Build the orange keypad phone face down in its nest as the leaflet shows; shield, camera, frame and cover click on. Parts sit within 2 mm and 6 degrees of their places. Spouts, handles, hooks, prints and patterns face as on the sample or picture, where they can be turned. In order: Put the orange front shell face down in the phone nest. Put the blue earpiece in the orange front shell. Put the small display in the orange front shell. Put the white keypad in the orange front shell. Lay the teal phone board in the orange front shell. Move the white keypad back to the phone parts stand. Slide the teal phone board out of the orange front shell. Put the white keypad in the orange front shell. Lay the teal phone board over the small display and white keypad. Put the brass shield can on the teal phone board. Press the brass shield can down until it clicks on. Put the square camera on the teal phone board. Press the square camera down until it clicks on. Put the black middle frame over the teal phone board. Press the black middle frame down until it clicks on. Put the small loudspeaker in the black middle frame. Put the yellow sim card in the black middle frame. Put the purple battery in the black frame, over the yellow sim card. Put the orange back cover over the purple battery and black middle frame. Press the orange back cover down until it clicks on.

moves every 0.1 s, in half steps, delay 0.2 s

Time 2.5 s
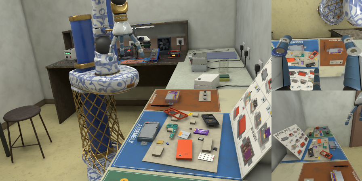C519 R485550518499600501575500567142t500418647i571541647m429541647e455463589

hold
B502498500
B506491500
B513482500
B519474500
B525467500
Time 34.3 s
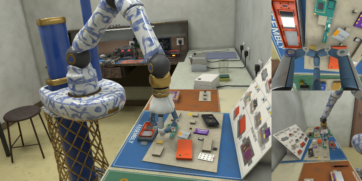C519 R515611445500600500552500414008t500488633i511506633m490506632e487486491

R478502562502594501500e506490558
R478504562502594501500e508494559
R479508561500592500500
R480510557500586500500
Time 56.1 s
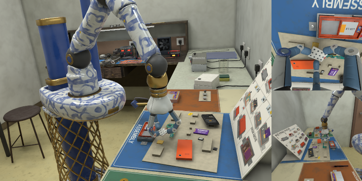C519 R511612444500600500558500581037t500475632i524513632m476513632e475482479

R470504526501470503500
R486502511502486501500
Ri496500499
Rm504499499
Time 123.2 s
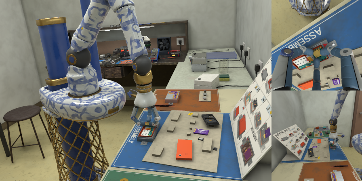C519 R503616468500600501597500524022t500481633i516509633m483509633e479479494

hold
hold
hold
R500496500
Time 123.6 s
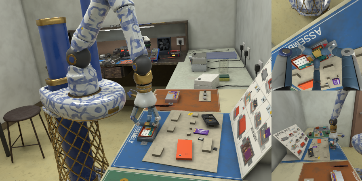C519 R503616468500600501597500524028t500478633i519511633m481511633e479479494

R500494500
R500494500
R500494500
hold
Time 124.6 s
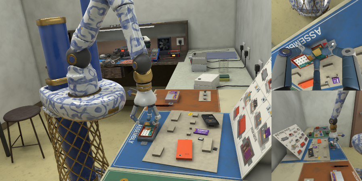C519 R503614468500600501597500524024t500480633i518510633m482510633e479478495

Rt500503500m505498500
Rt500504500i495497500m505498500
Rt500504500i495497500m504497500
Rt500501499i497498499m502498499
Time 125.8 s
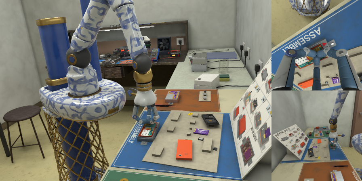C519 R504614469500600501597500524003t500490632i509505632m492505632e479478496

R500502500
R500506500
R500508500
R500508500
R500508500
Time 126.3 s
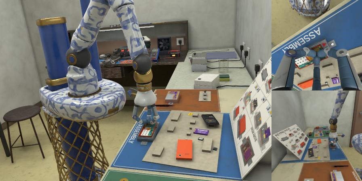C519 R504615469500600501597500524004t500490633i509505632m492505632e479479495

R500510500499498502500m499500500
R500510500
R500514500500500500500
R500518500
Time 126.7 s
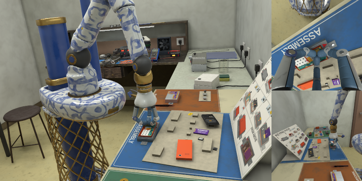C519 R504616469499600500597501525004t500490632i509505632m492505631e480479495

R500520500t500501500i497498499m502499499
R500520500t500504499i494496497m506496497
Rt500507497i491494494m510494494
R502516501t500508497i489493493m511493493
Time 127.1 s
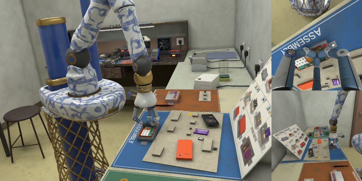C519 R504616469500600500597500524001t500491629i508504629m493504629e480480494

R500510500t500507497
R499500502i490495494m510496494
R499488502t500505498i491495495m509496495
R499478502t500504498i492496496m508497496e492488518
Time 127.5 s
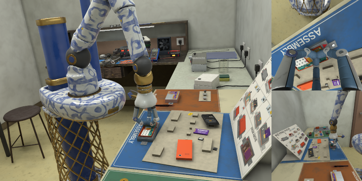C519 R504616469499600500597500524000t500493630i507503630m493502630e480479495

R500474500t500497502i502502502m498503502
R500478500i502502502m498503502
R500484500
hold
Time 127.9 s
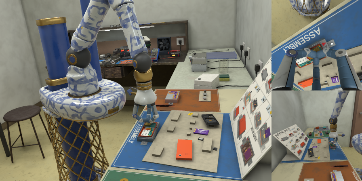C519 R504611469499600501597500524002t500491632i508504632m492504632e478477498

R500498500
hold
hold
hold
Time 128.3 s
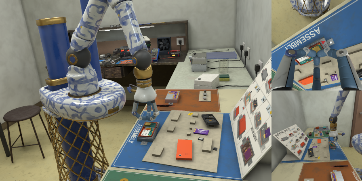C519 R504610469499600501597501524004t500490632i509505632m491505632e477476499

R509490491t500494500i505503500m495503500
R521482479497502501500t500488500i510506500m490506500
R542486462495504502500t500484500i514508500m486508500
R559492448494504504500t500484501i515508501m485509501
R570496433492504503500
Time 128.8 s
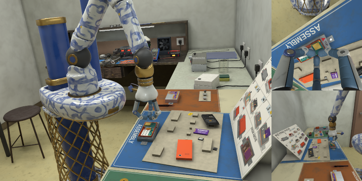C519 R507608466499600499597501523018t500482632i514508632m486508632e479477499

R575500429490506502500i506503500
R577500428490506502500t500498500m498501500e555550490
R577500428490506502500
R577502428490506502500
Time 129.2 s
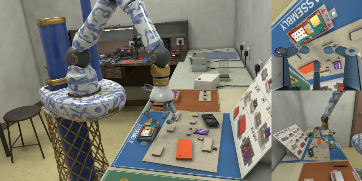C519 R522608451496600494598506519045t500469633i526515633m473515633e489486497

R578504426490504502500
R578512426488504501500
R577518428488506501500
R574522431489506499500
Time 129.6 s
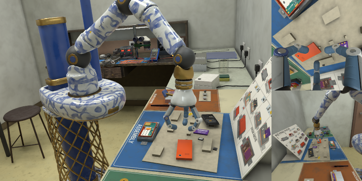C519 R541609433492599487598510514046t500469633i527515633m473515633e500501491

R564524437491504500500
R547520456494502499500
R530514474495502497500
R513506486
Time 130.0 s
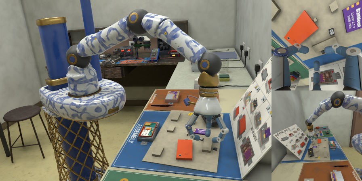C519 R554613421489598482599513510046t500469633i527515633m473515633e506520483

R504502495498500499500
hold
hold
R498504499
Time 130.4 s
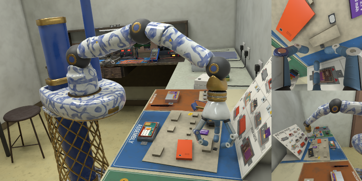C519 R557615418490597480599512509046t500469633i527515633m473515633e507522482

R498510499
R500514500
R500514500
R500514500
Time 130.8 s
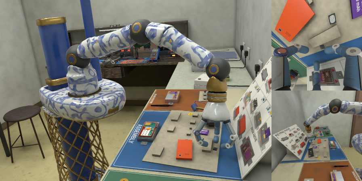C519 R556617418490597480599512509046t500469633i527515633m473515633e507523482

R500512500
R500510500
hold
R497502497
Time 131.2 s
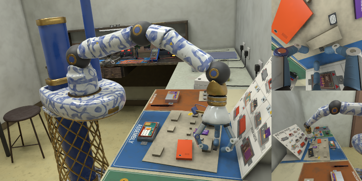C519 R556619418490597480599512509046t500469633i527515633m473515633e507525481

R495500491
R493500486
R491500481
R489498475
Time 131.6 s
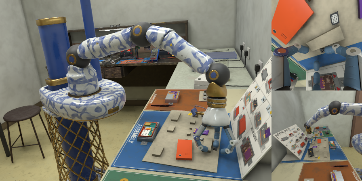C519 R556620416490597480599512509046t500469633i527515633m473515633e507526480

R488498473
R488500474
R489500477
R492500483
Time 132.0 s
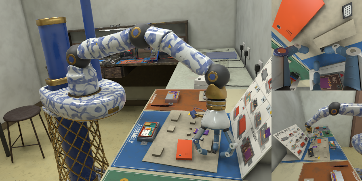C519 R553619411490598480599512509046t500469633i527515633m473515633e505527476

R496500489
R497494497e505502504
R500488500e503496508
R501480503
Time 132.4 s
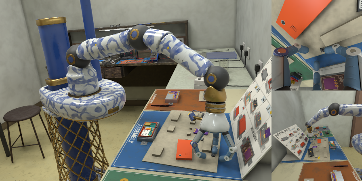C519 R552620408490598480599512509046t500469633i527515633m473515633e505528475

R501476503
R499480502
R500486500
hold
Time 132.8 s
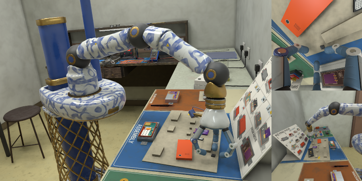C519 R552615409490597480599512509046t500469633i527515633m473515633e505525476

R500498500
hold
hold
R499498502503502499500t500502500i498499500m503498500
R501496503506504496500t500507500i493496500m508496500
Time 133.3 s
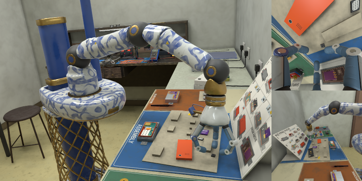C519 R552614409490597480599512509046t500469633i527515633m473515633e505525476

R502496505512508492500t500511500i490494500m511494500
R502498510518510490500t500511500i490494500m511494500
R502504510520512490500t500509500i495498500m505497500
R502508510519512491500t500502500i495498500m504498500
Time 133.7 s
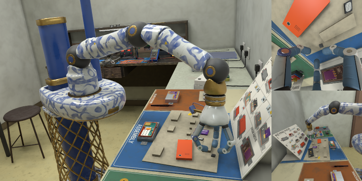C519 R553614410494599489600507505026t500478633i519510633m483510633e503524473

R503512508514510493500t500501500
R500512504509506495500t500499499i498499499m503498498
R499508502t500505497i493496496m508495495
R500504500503500499500t500501499i499499499m501499499
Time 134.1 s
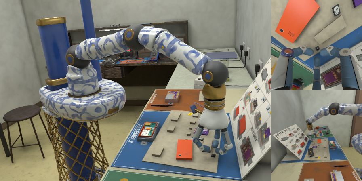C519 R553616412499600500600501498017t500482632i514508632m487508632e501527469

Rt500504498i495497497m504498497
Rt500500501i503501502m496502502
hold
R500504500t500499502
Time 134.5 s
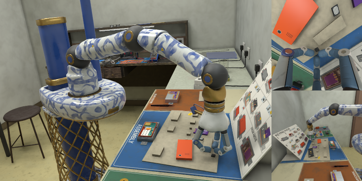C519 R553617412499600501600501498010t500485631i511506630m490506630e500528468

R500508500
R500512500500502500500
R499514502
R500514500
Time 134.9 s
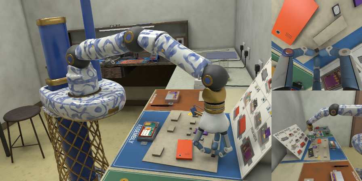C519 R553618412499600501600501497015t500484633i514508632m487508632e501529468

R500514500
R500510500
R500506500
hold
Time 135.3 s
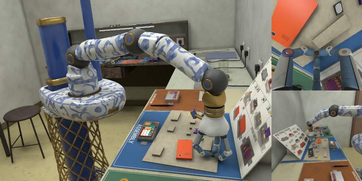C519 R553621413499600501600501497015t500484633i514508632m487508632e501530468

hold
Rt500503500i498499500m502499500
Rt500505500i496498500m504498500
Rt500505500
Rt500502500i498499500m502499500
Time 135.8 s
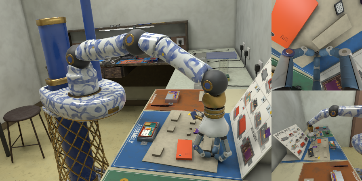C519 R553621412499600501600501497012t500486633i513507633m488507632e501530468

Rt500501498i497499498m502499498
Rt500503497i495498496m504497496
R500500500
R497490501i496498497
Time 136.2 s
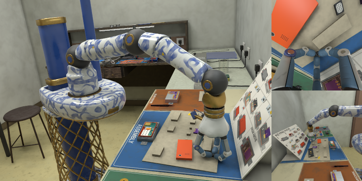C519 R553621412499600501600501497010t500488632i511507632m489507632e501530468

R495480506t500502499m504498498
R484462521500496500500
R470450537500494500500i497498498
R455456554500492500500
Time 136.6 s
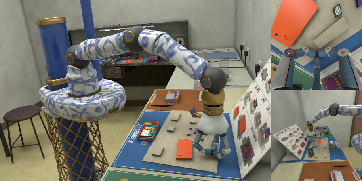C519 R551615416500600501600500499009t500488632i511507632m489506632e500524470

R446472570500490500500
R441486576501490503500e481418555
R438494577501490503500
R441498576501490503500
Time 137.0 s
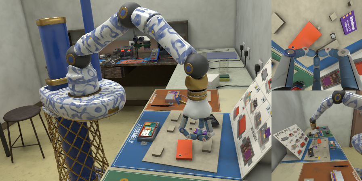C519 R539610430500600500600500506009t500488632i511507632m489506632e497503481

R439500575502490501500
R441502576502490501500
R440502578501490503500
R440506578501490503500
